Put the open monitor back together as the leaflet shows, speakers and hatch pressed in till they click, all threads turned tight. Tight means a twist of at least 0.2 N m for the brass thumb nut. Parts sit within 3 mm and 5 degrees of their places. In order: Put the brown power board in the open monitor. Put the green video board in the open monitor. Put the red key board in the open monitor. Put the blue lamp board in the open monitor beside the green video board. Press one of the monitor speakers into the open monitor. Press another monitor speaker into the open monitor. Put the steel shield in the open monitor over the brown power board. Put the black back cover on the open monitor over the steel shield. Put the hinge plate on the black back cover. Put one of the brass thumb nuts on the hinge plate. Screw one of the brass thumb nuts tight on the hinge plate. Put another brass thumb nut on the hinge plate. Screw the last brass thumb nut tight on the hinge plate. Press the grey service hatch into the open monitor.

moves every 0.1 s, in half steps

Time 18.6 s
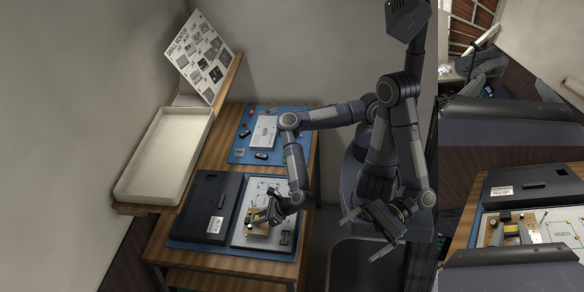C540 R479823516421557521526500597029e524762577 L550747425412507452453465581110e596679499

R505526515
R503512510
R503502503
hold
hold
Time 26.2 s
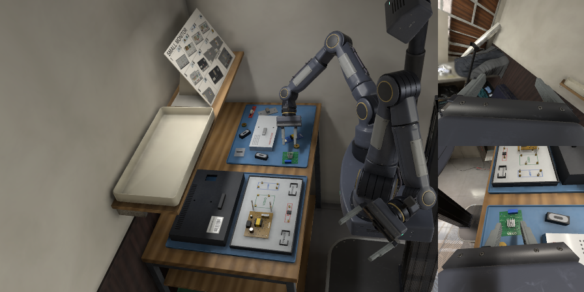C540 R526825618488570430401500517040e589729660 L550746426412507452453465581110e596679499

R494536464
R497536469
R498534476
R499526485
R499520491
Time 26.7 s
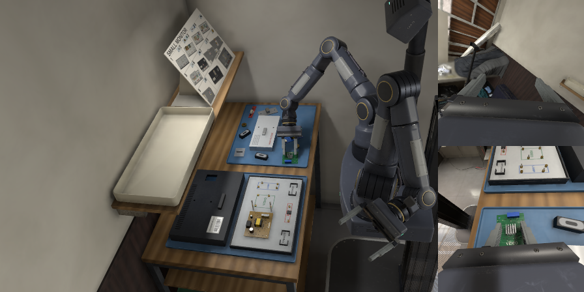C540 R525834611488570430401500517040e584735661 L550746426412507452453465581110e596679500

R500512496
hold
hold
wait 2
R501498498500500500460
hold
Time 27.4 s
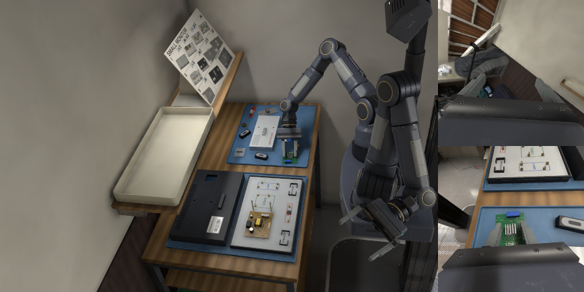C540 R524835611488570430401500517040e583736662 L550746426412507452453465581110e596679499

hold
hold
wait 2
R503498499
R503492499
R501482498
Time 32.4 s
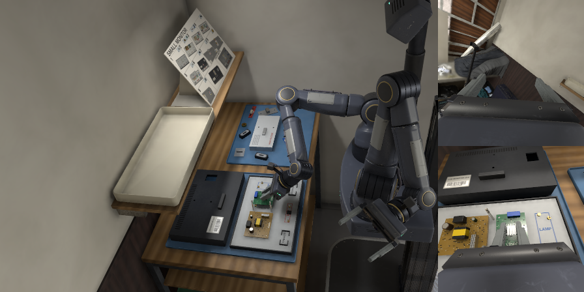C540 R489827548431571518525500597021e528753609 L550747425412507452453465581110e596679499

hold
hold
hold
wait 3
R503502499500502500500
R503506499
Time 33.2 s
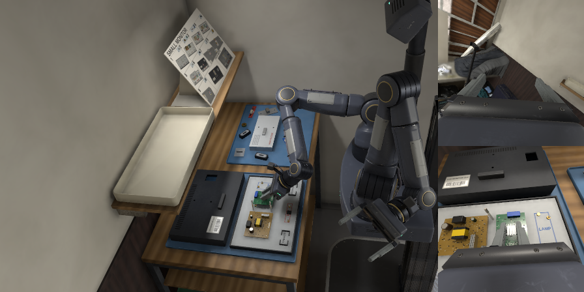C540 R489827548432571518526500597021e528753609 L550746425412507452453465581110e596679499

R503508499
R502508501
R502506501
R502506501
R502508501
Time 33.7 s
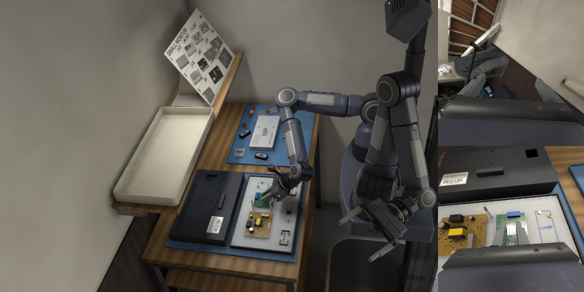C540 R489829548432571518526500597021e527755608 L550746425412507452453465581110e596679499

R502508501
R502504501
hold
R502500501
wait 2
R502500501500500500516
hold
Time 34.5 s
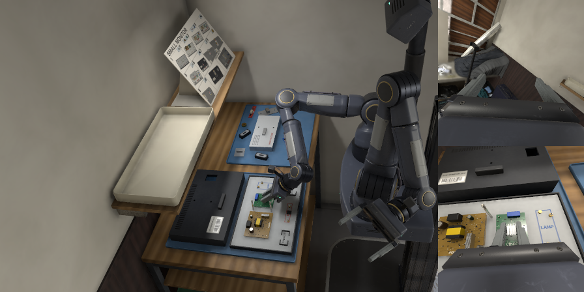C540 R489830548431570519526500597021e527756608 L550747425412507452453465581110e596679499

hold
hold
hold
hold
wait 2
R502480501500500500504
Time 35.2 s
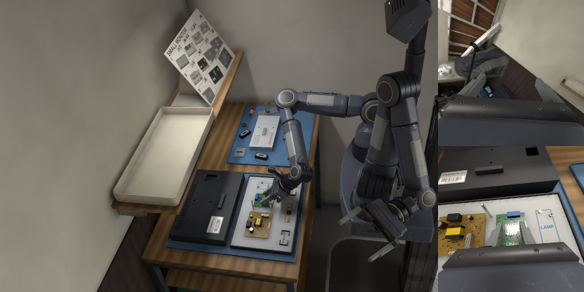C540 R489830548432571518526500597037e527756608 L550747425412507452453465581110e596679499

R502464507
R504460536502500505500
R503470572503500510500
R503480599503502514500
R502484610503502514500e543482585
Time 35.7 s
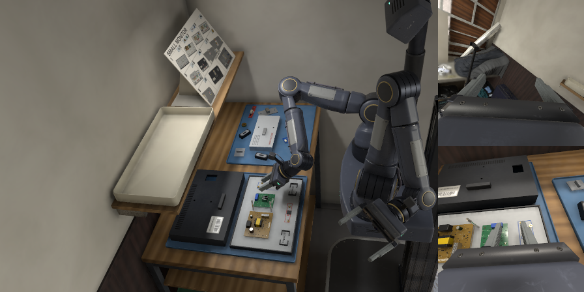C540 R489823563427565520527500596041e532749618 L550746425412507452453465581110e596679499

R503488617505502515500e552482590
R503488618505502515500e559480588
R504490619504502512500
R504492615502502511500
R504494615503500510500
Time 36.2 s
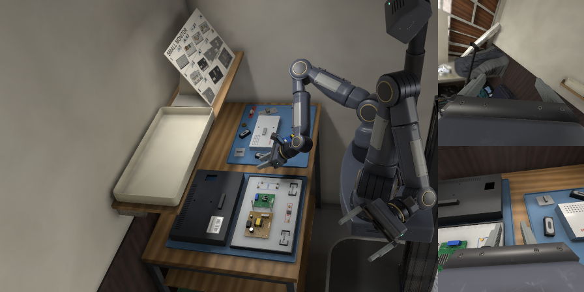C540 R489821593420556523528500596041e547744641 L550746425412507452453465581110e596680500

R503496617503500510500
R503494617504502508500
R504496615502502505500
R504496615501502503500
R506498615501502503500
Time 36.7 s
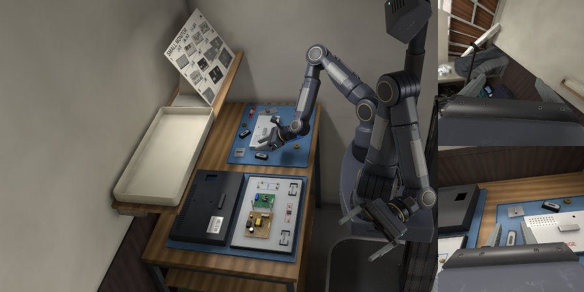C540 R489820620418552525529500596041e568738655 L550746425412507452453465581110e596680500

R506498615
R505498613498500499500
R505498613499502497500
R506498615500502496500
R505500611498502493500
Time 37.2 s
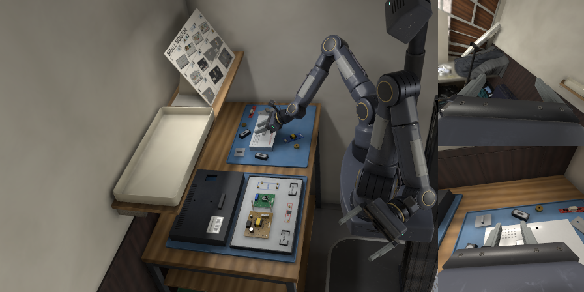C540 R491820653420554525530500595041e586733661 L550746426412507452453465581110e596680500

R507500614497502490500
R505500611497500490500
R507502614495500490500
R507502614496502488500
R507502614497502486500
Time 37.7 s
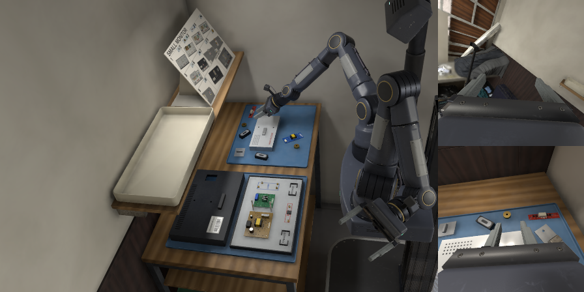C540 R492821683426562524531500595041e592731662 L550746426412507452453465581110e596680500

R506500605497502486500
R508502599496502488500
R506500581495500490500
R505502562497500490500
R503498537
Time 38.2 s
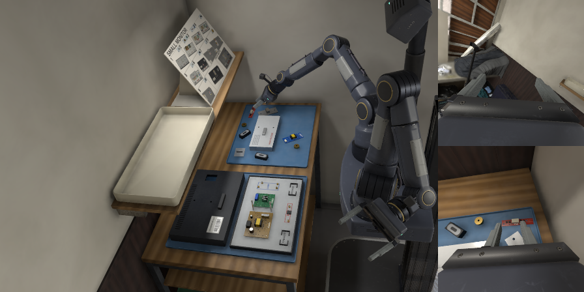C540 R493822705432570522531500595041e587732661 L550746426412507452453465581110e596680500

R503498520e495508502
R504500508501502498500e501506503
Re499504502
R501498498500500500500
hold
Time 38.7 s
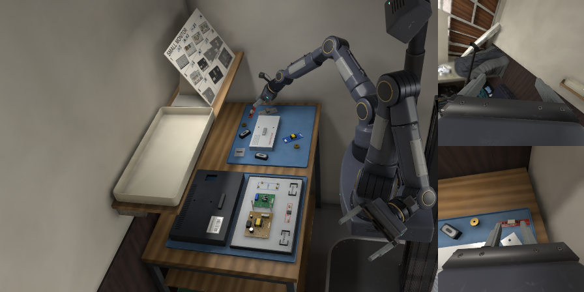C540 R493822707433571522532500595041e586734662 L550746426412507452453465581110e596680500

hold
hold
hold
R500496496
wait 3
R491508501
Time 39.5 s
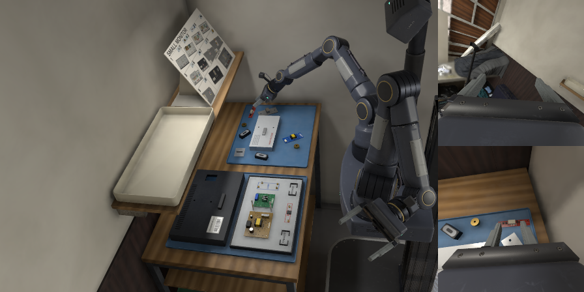C540 R493822706433571522532500595041e586734662 L550746426412507452453465581110e596680500

R482518504
R472530507
R469536510
R474536507
R481530506
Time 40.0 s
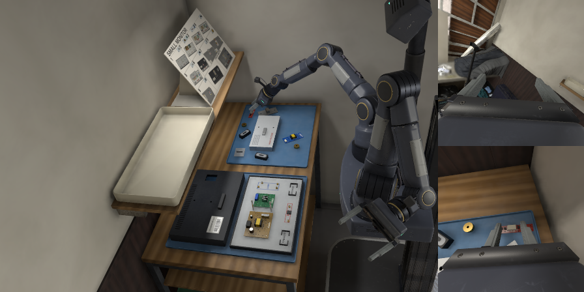C540 R486830709433571522532500595041e580743662 L550746426412507452453465581110e596680500

R489524502
R493518502
R498508499
hold
hold
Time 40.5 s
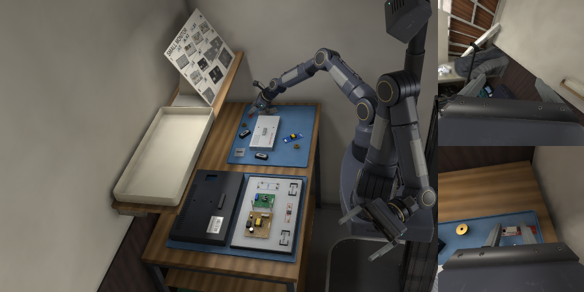C540 R484835709433571522532500595041e578747662 L550746426412507452453465581110e596680500

R501498498500500500460
hold
hold
hold
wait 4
R503496499
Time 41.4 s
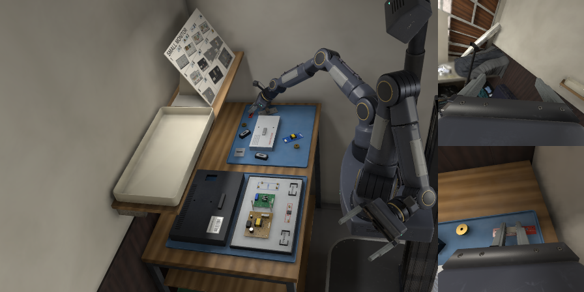C540 R484835709433571522532500595021e578747662 L550746426412507452453465581110e596680500

R503490499
R501482498
R501472496
R501466496
R501468498
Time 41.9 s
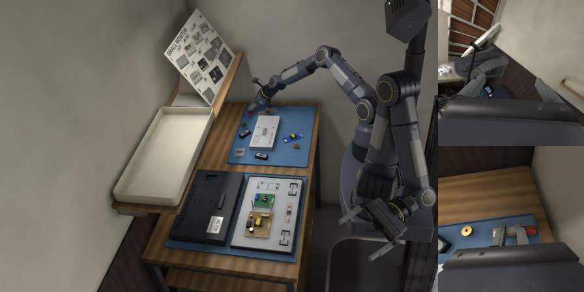C540 R484829709433571522532500595021e578743662 L550746426412507452453465581110e596680500

R501474498
hold
hold
hold
R504490482
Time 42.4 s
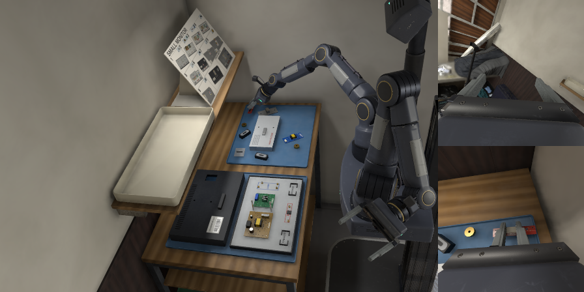C540 R484827709433571522532500595021e578741661 L550746426412507452453465581110e596680500

R508482462
R511478436
R513484415
R516488401
R517490391500498500500
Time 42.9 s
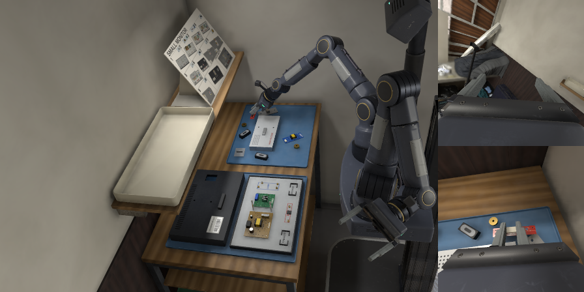C540 R487823690433570523532500595021e580729658 L550746426413507452453465581110e596680500

R517490387
R518492383
R518494385
R518494383498498499500e480462467
R518496383
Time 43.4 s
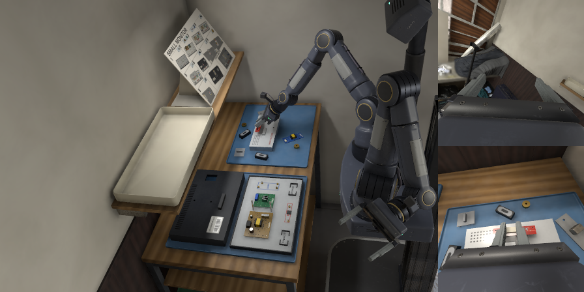C540 R492822660432571521531500595021e578718650 L550746426413507452453465581110e596680500

R517496387500498500500
R518498385
R517496387500498500500
R517498387
R518498385e455492462
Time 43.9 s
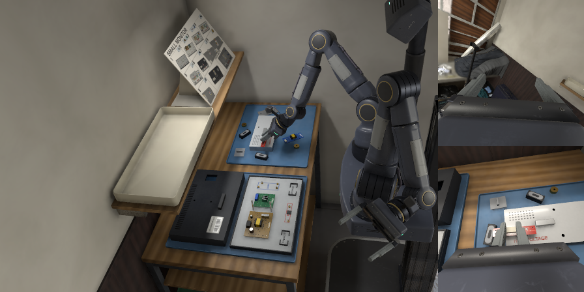C540 R496822631432571521529500596021e570713642 L550746426413507452453465581110e596679499

R518498385
R517498387500498500500
R518500385
R519500387
R518500383
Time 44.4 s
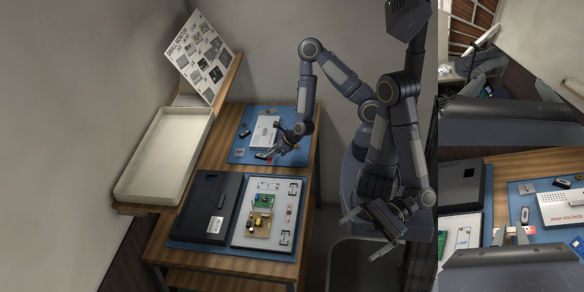C540 R501822602432571520529500596021e556714631 L550746425413507452453465581110e596679499

R518502385500498500500
R518502383
R519500387e442518416
R518500385
R517502387500498500500
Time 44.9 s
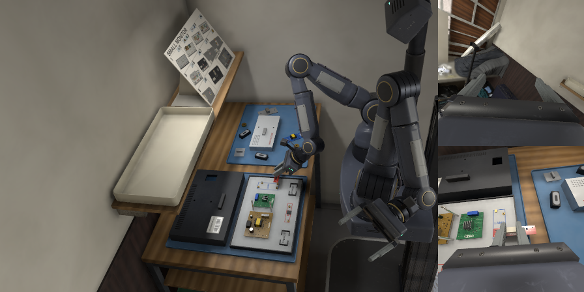C540 R505822572432571519528500596021e541719611 L550746425413507452453465581110e596680500

R518504383
R518502389
R518504389
R519504387500498500500
R517506393
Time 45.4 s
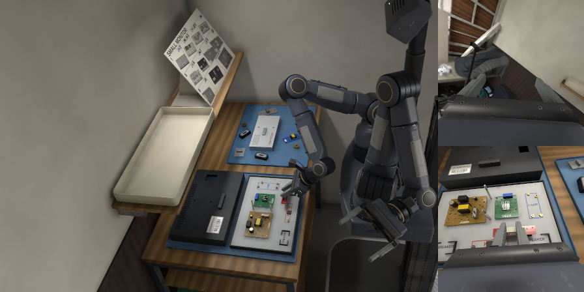C540 R510823543432571519526500596021e532726586 L550747425413507452453465581110e596680500

R514506405
R513506426
R510506446
R506506468
R504506482
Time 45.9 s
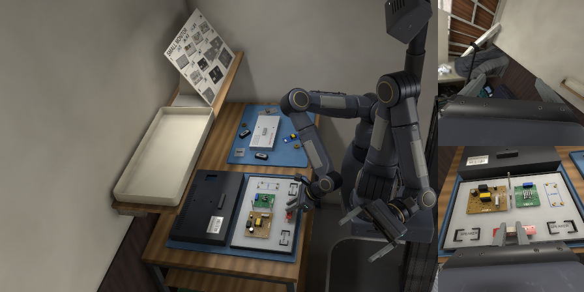C540 R512825527432571519526500596021e531731570 L550747425413507452453465581110e596680500

R502502494
hold
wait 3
R503500503
R502500505
hold
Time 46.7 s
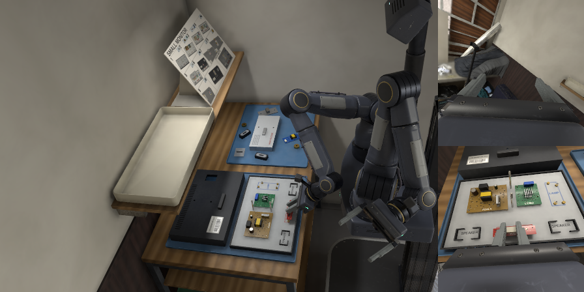C540 R512826527432571519526500597021e531731569 L550747425412507452453465581110e596679500

hold
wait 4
R497502503
R492504505
R492508505
R497508503
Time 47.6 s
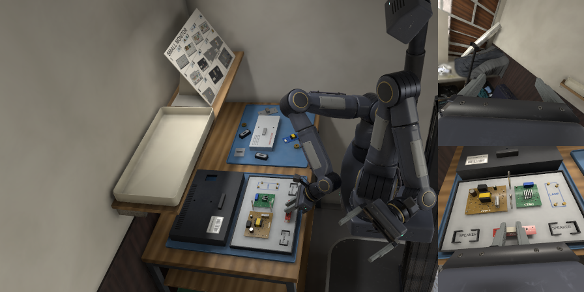C540 R511827528432571519526500596021e531732570 L550747425412507452453465581110e596679500

R500508500
R502508501
R502510501
R502510501
R502506501
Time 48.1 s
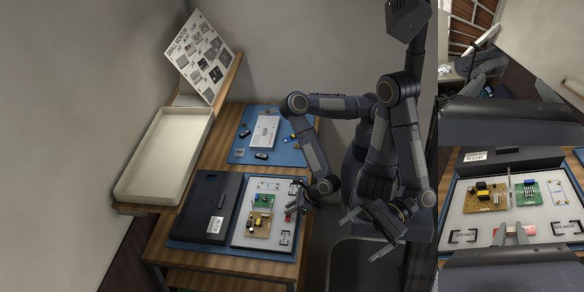C540 R510830528432571519526500596021e530734569 L550747425412507452453465581110e596679500

hold
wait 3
R502500501500498500515
hold
R502500501500500500500
hold
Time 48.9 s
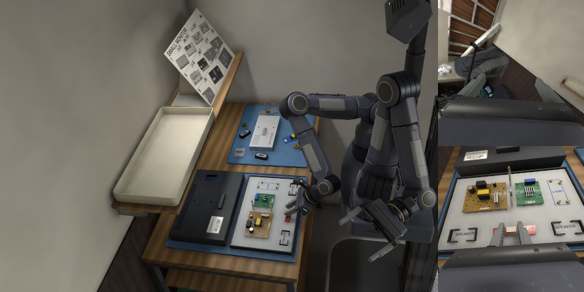C540 R511830528432571518526500597035e530734569 L550747425412507452453465581110e596679499

hold
hold
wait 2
R504484508500500500503
R506470519499498497500
R515472546497494490500
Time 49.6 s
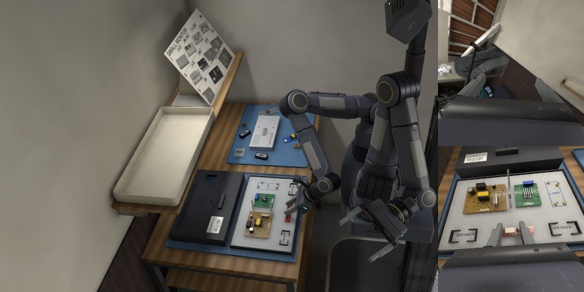C540 R511828529432571518526500597036e531731572 L550747425412507452453465581110e596679500

R524482573496490482500
R530490597496488477500
R533492606496486477500
R534496609495486479500
R535496611497486480500
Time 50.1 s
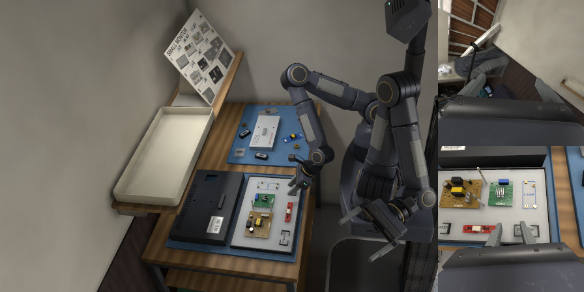C540 R518824553444583508514500599039e537720601 L550746425412507452453465581110e596679499

R534498609497486484500e565464623
R533498611499486487500e577466614
R531500610499486491500e586468601
R529498611500486496500e597466590
R528498609500486500500e601472578
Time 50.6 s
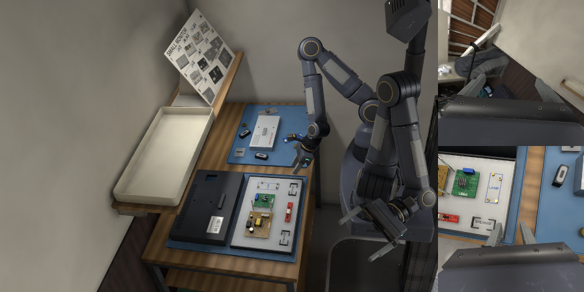C540 R525824581453588500502501600039e557711629 L550746425412507452453465581110e596679499

R528498609501486503500e607478572
R528498607501486509500e613488568
R528498609500488513500e623496565
R525498603498488516500
R521498598499488519500
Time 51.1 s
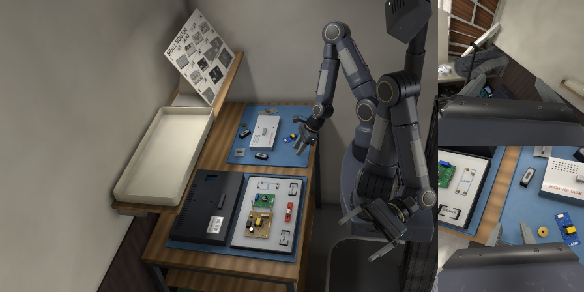C540 R532824609446584494489501599039e587709647 L550746425412507452453465581110e596679499

R519498586499488519500
R518498584497490520500
R518498577497490520500
R518498577496490522500
R518498582495490524500
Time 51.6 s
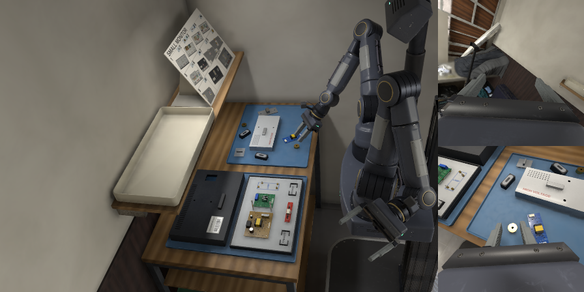C540 R536823629433573485479501598039e623721658 L550746425412507452453465581110e596679499

R519496586495490526500
R518496577495492524500
R516496559497494520500
R509498538497496514500
R504498523497496507500
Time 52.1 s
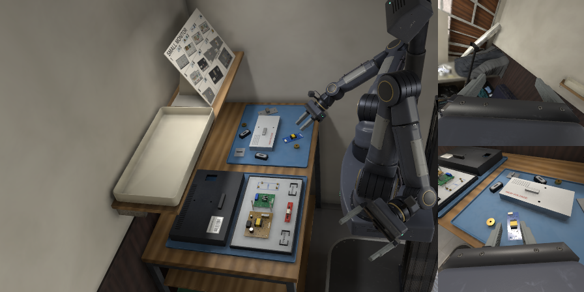C540 R540823647422559478472500596039e653748656 L550746426412507452453465581110e596679499

R500498511499498504500
hold
hold
hold
hold
R500500496
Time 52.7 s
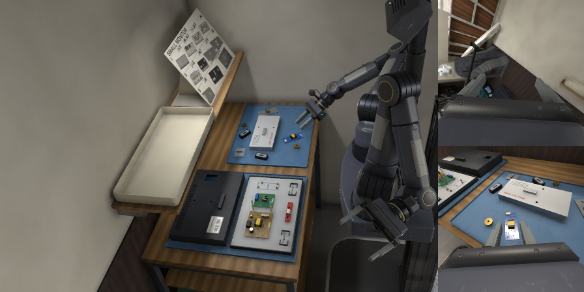C540 R541822649421557477471500596039e654750655 L550746426412507452453465581110e596679499

R498500493
hold
hold
hold
R489510496
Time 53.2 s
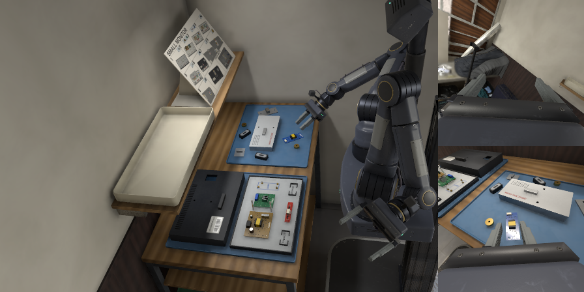C540 R540823648422557477471500596039e654750655 L550746426412507452453465581110e596679499

R478520492
R466530489
R462536488
R468536488
R478532492
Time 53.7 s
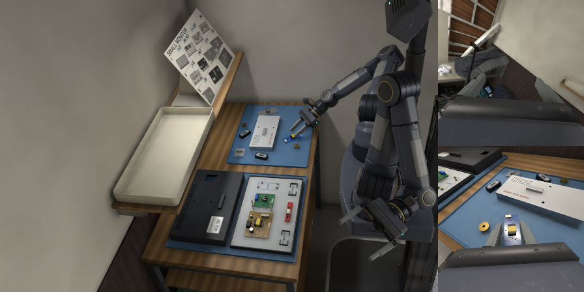C540 R532831645421557476471500596039e645756661 L550746426412507452453465581110e596679499

R485526494
R491522496
hold
R501504498
hold
hold
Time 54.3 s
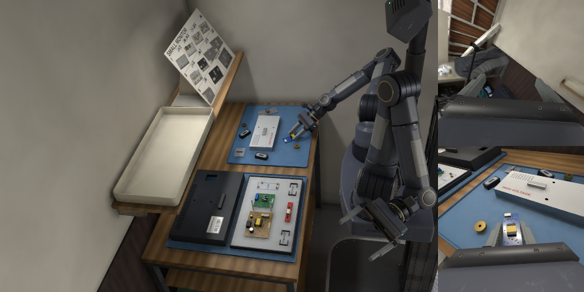C540 R531835645422557476471500596039e642759662 L550746426412507452453465581110e596679499

hold
hold
hold
R500496500
hold
hold
hold
R501500498500500500461
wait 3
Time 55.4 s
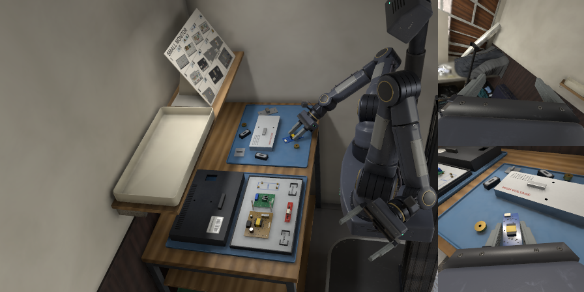C540 R531835645422557476471500596039e643759662 L550746426412507452453465581110e596679499

hold
hold
hold
hold
R500494500
R500488500
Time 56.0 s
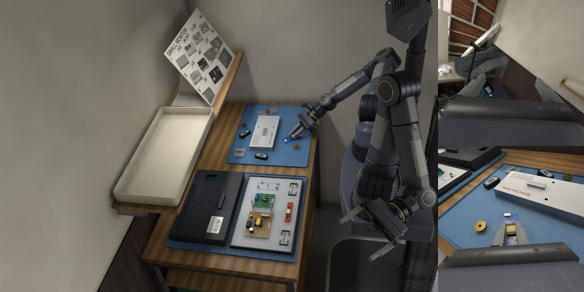C540 R531835645422557476471500596019e643759662 L550746426412507452453465581110e596679499

R501478498
R499470497
R499468497
R501474498
R501482498
